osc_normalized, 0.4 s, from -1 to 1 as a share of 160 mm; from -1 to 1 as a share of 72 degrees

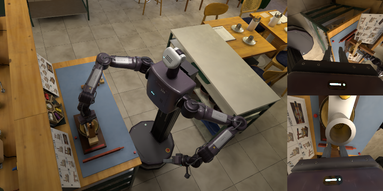R 582 -157 202, 1 20 -98, -100 3 0, 25. L 311 349 210, 42 -58 -69, 64 -35 68, 23. Base. Camera 848 503 1490, -46 -41 -79, -77 62 13

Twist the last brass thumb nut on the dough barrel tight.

[-0.001, 0.003, 0.000, -0.005, -0.004, -0.535, 0.72, 0.000, 0.002, -0.001, 0.000, 0.000, 0.000, 0.57, 0.000, 0.000, 0.000]
